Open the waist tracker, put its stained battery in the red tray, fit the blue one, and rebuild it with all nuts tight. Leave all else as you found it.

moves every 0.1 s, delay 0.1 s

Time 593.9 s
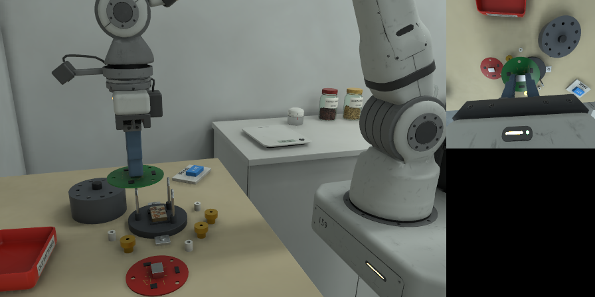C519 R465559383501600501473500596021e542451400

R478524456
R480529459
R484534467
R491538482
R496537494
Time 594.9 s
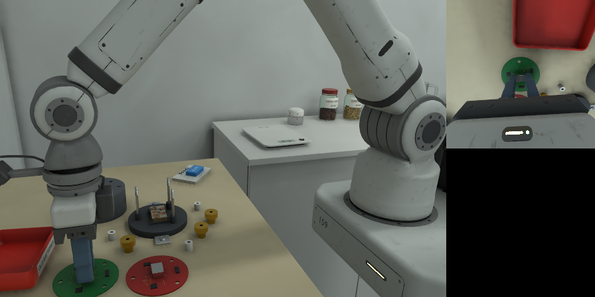C519 R453585359500600500473500596021e519467385

R500500500
hold
hold
R500500500
R500500500500500500510
R500500500500500500509
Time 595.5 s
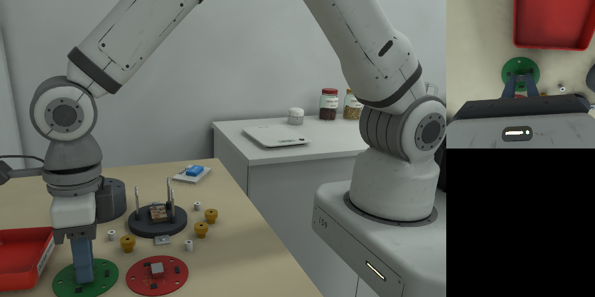C519 R453585359500600500473500596021e519467385

hold
hold
R500498500
R500489500
R502480502500500500519
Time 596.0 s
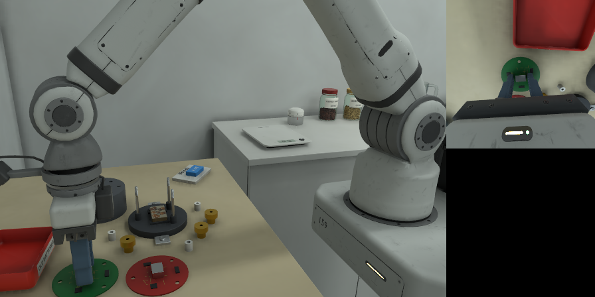C519 R453585359500600500473500596030e519467385

R505474508
R508473517
R514474529
R519476538
R522479543
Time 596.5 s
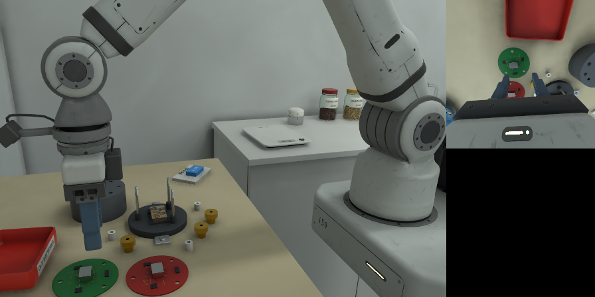C519 R456573366500600500473500596049e528459391

R523483545
R522486545
R521490542
R517498535
R513506526
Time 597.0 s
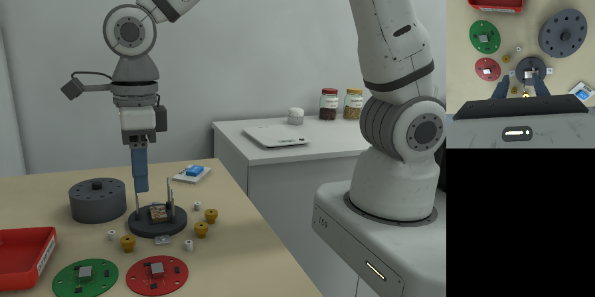C519 R469564390500600500473500596049e543450402

R507516515
R503524506
R500533502
R500535500
R500529500
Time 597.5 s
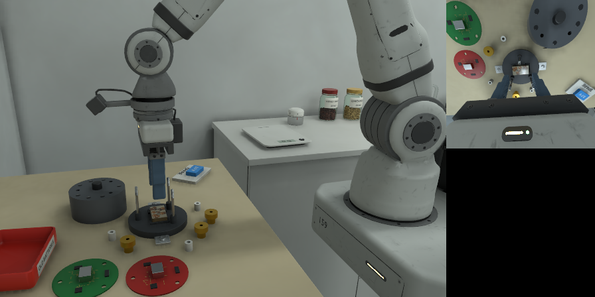C519 R472574397500600500473500596049e540451404

R500520500
R500510500
hold
hold
R500499500500500500486
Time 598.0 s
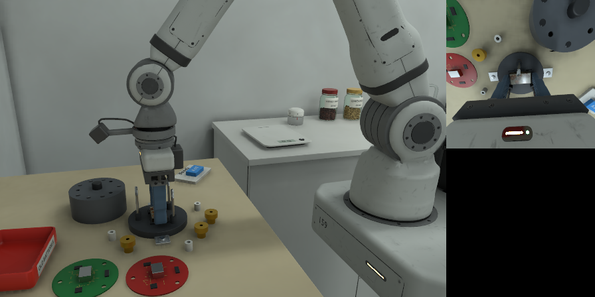C519 R472583397500600500473500596049e533455404

hold
hold
hold
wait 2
R500497500
R500488500
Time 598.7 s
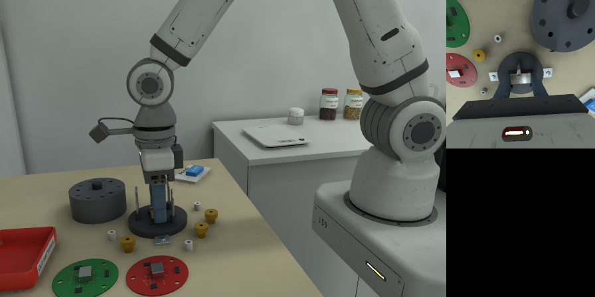C519 R472583397500600500473500596043e533454404

R501476500
R501469500
R500467500
R500468500
R499469500
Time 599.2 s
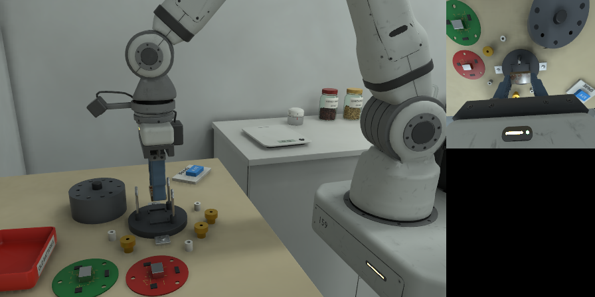C519 R472571397500600500473500596043e542450405

R496474497500501500500
R490481493500502500500
R477490485500502500500
R466497478500502500500
R459504472500503500500
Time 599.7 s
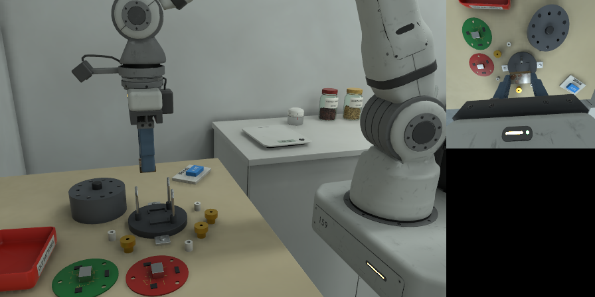C519 R467558394500600500476500597043e545449404

R456507471500503500500
R456510471499503500500
R456512471499503501500
R457514471500503501500
R459516472500502501500
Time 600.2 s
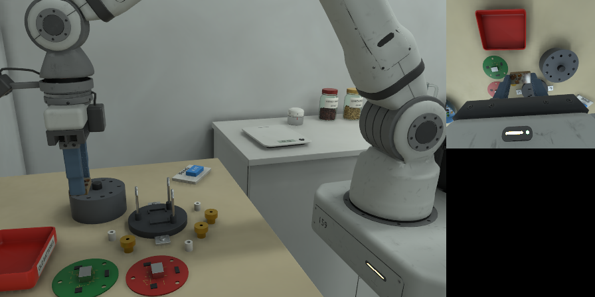C519 R444563379501600500481500598043e524461396

R463518475500502501500
R470519480499503501500
R481518487
R490515494500501500500
R496507498500501500500
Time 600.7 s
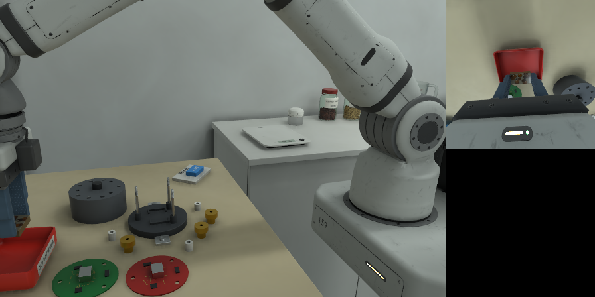C519 R426572367500600500485500599043e508476389

R499502500
hold
hold
R500508500
R500516500
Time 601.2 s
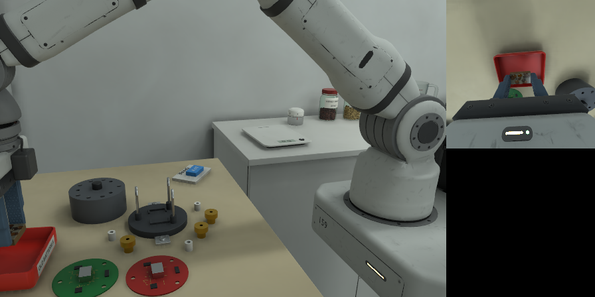C519 R425575366500600500486500599043e507477389

R500518500
R500516500
R501513500
R501511500
R500508500
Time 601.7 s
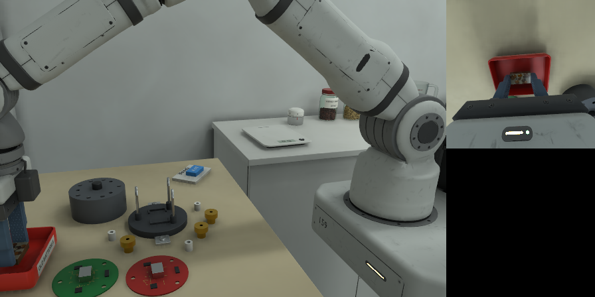C519 R425583366500600500486500599043e504481388

R500505500
hold
hold
R501501500500500500510
R501501500500500500507
hold
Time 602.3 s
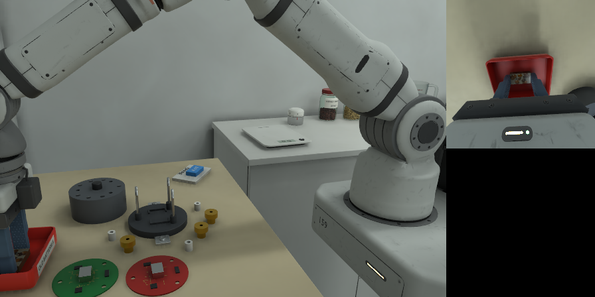C519 R425585366500600500486500599043e504481388

hold
hold
hold
R500493500
R500481501
R501470502
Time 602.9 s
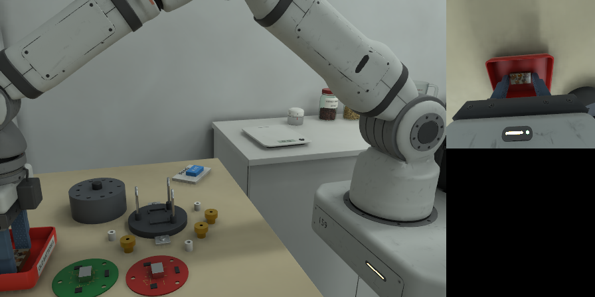C519 R425585366500600500486500599050e504481388

R502464503
R508467512500501500504
R519476526500502500500
R527485537500504500500
R530492542500507500500
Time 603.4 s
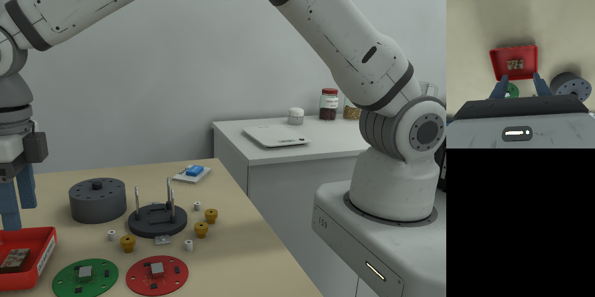C519 R429569372500600500488500599054e512471392

R530497544500508500500
R531499544500508500500
R531500544500507499500
R531501544501507499500
R530501544501508500500
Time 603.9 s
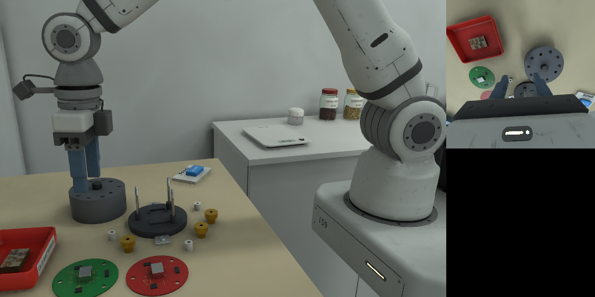C519 R446567396500600499501501600054e525459403

R531500543500508500500
R531500544500508499500
R531501544501508499500
R531501544501507500500
R531501543500507500500
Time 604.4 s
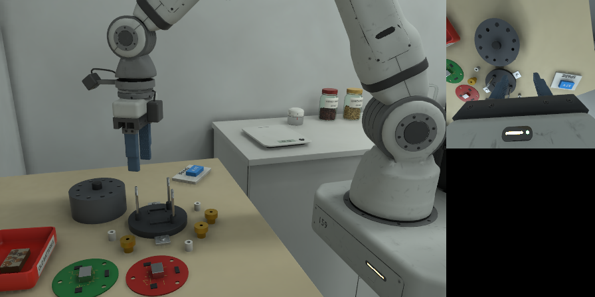C519 R463567419500600500516500599054e537453413

R531502543500508500500
R530505544501508500500
R528508541501508499500
R524512535500508499500
R518515525500507499500
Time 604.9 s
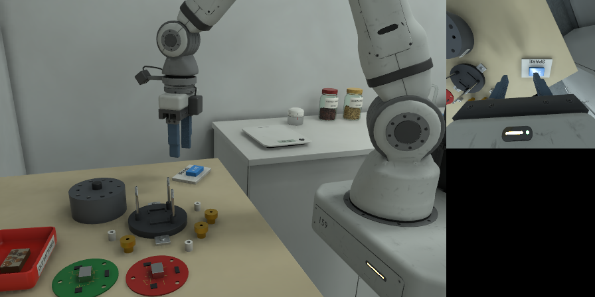C519 R480569443499600500531501595054e546449420

R510516515501505500500
R504512507501503500500
R501505502
hold
hold
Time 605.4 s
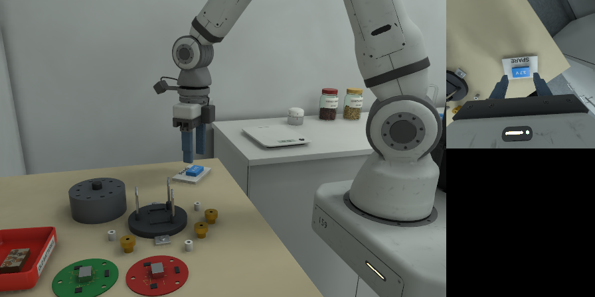C519 R485576450500600500538500592054e545451424

R500508500
R500515500
R500516500500499500500
R500513500
R501509500
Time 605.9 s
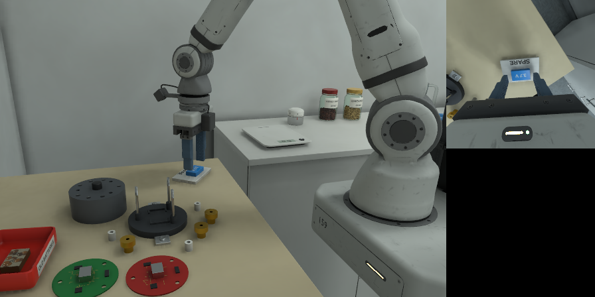C519 R485581450500600500538500593054e541452426

R500506500500500500481
hold
hold
hold
hold
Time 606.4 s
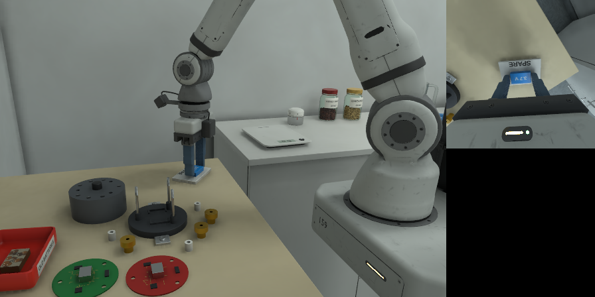C519 R485584450500600500537500593044e539453426

hold
R500498500
R500488500500500500490
R500477500
R501469500
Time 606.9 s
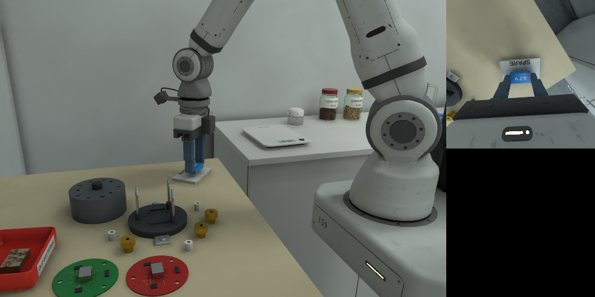C519 R485580450500600500537500593043e541452426

R500465497500499500500
R496466485500495500500
R493471470500491500500
R490478458500485500500
R489484452500481500500
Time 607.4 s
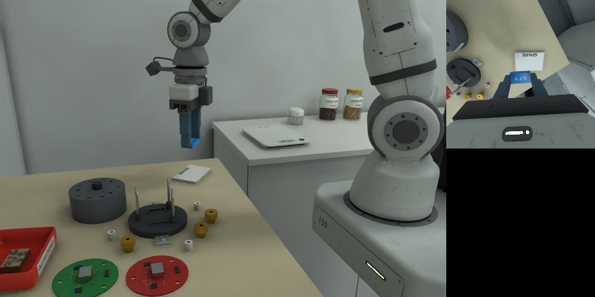C519 R483563441499600500528500596043e552447419

R488488449500479500500
R488490447499478499500
R487493447499478499500
R487496448499480500500
R488501450499483500500
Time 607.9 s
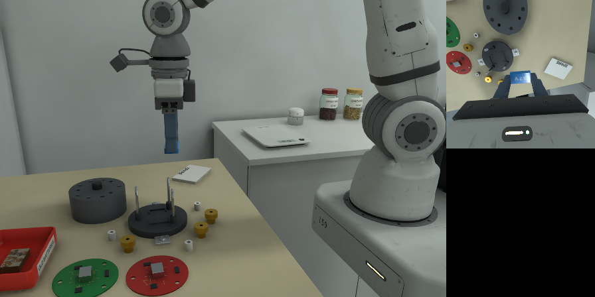C519 R476558413500600501489499599043e553447411

R490508456499488500500
R493522471499494500500
R496534487
R498540496
R500540499500500501500
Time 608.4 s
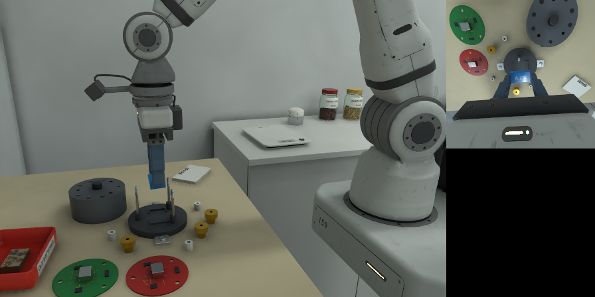C519 R472568397500600500474500597043e545449405

R500532500
R500521501
R500510501
R501503500
hold
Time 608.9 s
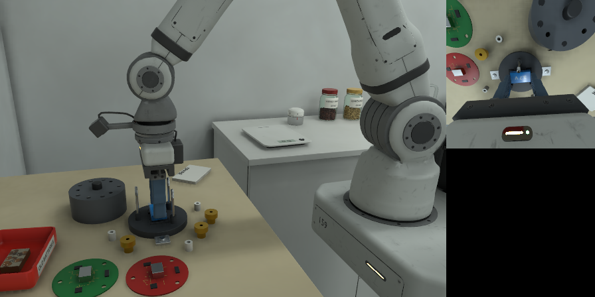C519 R472581397500600500474500597043e535454404

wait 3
R500500500
R500502500
R500504500
R500504500
R500504500
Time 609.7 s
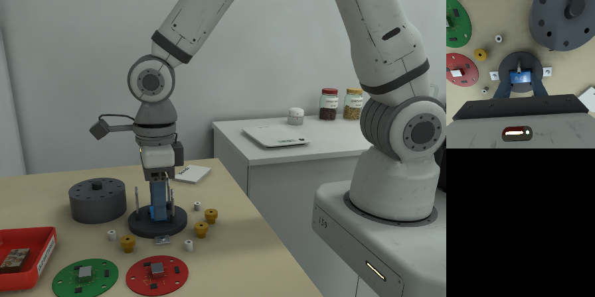C519 R472582397500600500474500597043e535454404

R500500500
hold
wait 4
R501501500
hold
hold
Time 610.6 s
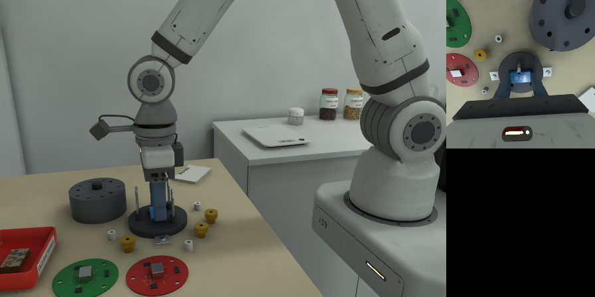C519 R472582397499600500474500597043e534454404

R500500500
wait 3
R500500500500500500510
R500500500500500500509
hold
hold
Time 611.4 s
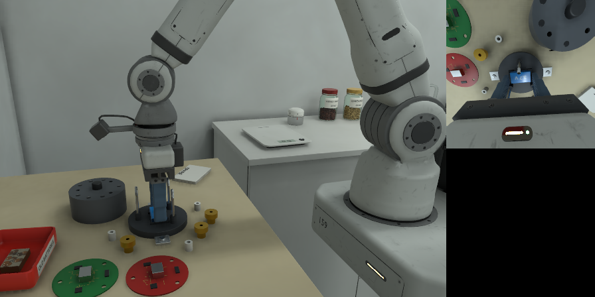C519 R472582397500600500474500597052e534454404

R500495500
R501484500
R501473501
R501465501
R499464499500500499480
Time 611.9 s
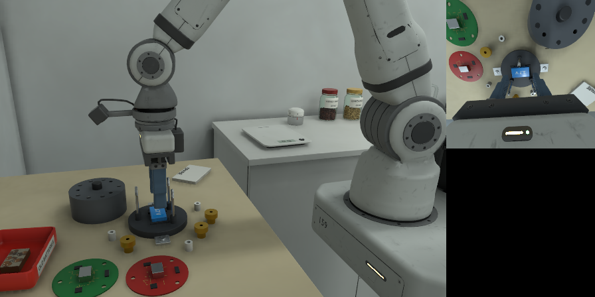C519 R473574397499600500474500597052e539452404

R498471495
R494482487
R488493475
R481502464
R478510457
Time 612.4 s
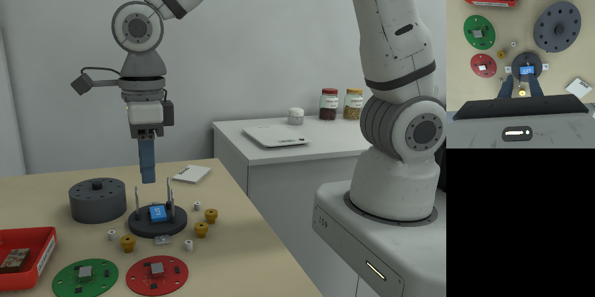C519 R469563389500600500474500597032e544450403

R477516455
R477519454
R478521456
R481523463
R486524472
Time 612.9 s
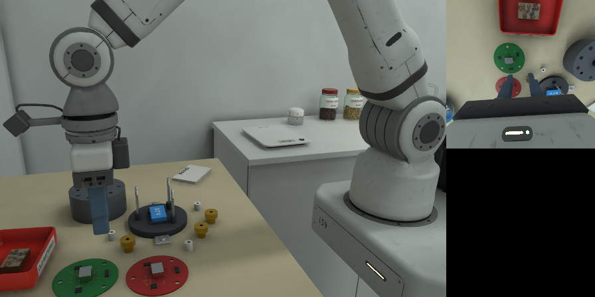C519 R456573366501600500474500597032e529459392

R492521483
R496515492
R499507498
hold
R500500500
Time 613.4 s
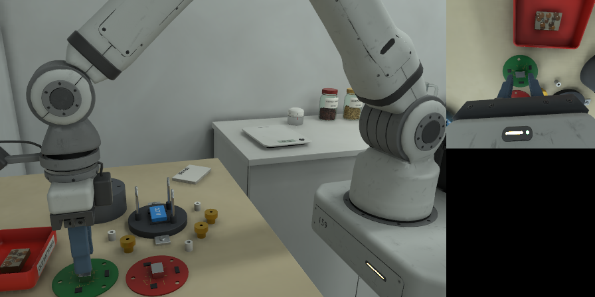C519 R453581359500600500474500597032e521465386

hold
R500502500
R500506500
R500510499500499500500
R500510499
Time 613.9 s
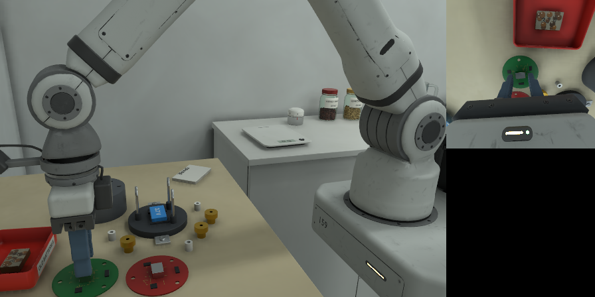C519 R453583359500600500474500596032e521466386

R500507500
R500505500
R500503500
hold
R501500500500500501481
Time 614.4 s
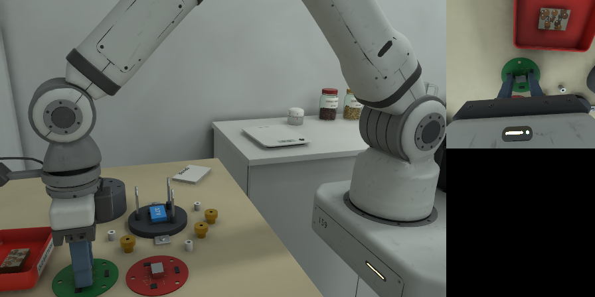C519 R453586359500600500473500596032e519467385

hold
R500500500500500500500
hold
hold
hold
